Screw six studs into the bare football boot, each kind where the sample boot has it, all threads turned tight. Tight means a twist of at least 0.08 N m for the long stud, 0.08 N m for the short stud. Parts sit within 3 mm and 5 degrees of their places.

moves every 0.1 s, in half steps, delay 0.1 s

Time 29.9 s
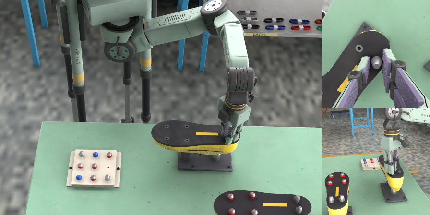C549 R559823508500600500575500433021e551778597

R500500500500438500487
R500500500500486500500
R500500500500534500500
R500500500500572500500
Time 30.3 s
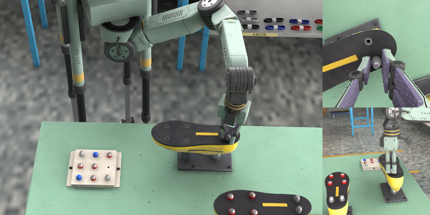C549 R559823508500600500591500459016e550776597

R500500500500596500500e517532494
R500500500500606500500
R500500500500606500500
R500500500500608500500
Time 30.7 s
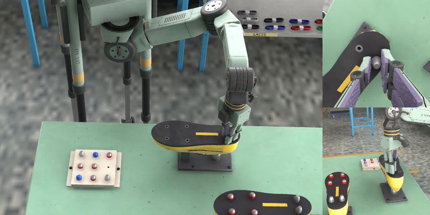C549 R559823508500600500552500415015e553781596

R500500500501608502500
R500500500501606502500
R500500500500608500500
R500500500500610500500
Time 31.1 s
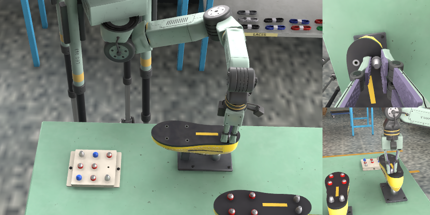C549 R560823508500600500468500405015e555788594

R500500500500608500500
R500500500500608500500e500500500
R500500500500608500500
R500500500500608500500
